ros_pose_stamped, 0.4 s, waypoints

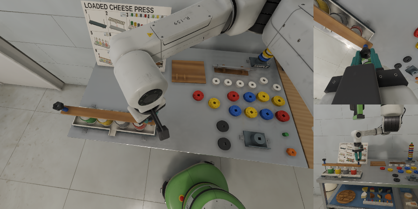R 606 150 187, 0 0 -100, 25 -97 0, 30. Base. Head -24 69. Camera 493 172 586, 33 -15 -93, -41 -91 0
pose: {position: {x: 0.6059, y: 0.1503, z: 0.1865}, orientation: {x: 0.992, y: 0.124, z: 0.001, w: 0.002}}
gripper: {position: 0.0295}
base: {forward: 0.0000, left: 0.0000, turn_left: 0.000}
head: {pan: -0.419, tilt: 1.200}

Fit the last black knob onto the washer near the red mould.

pose: {position: {x: 0.6060, y: 0.1503, z: 0.1834}, orientation: {x: 1.000, y: 0.023, z: 0.001, w: 0.000}}
gripper: {position: 0.0196}
base: {forward: 0.0000, left: -0.0001, turn_left: 0.000}
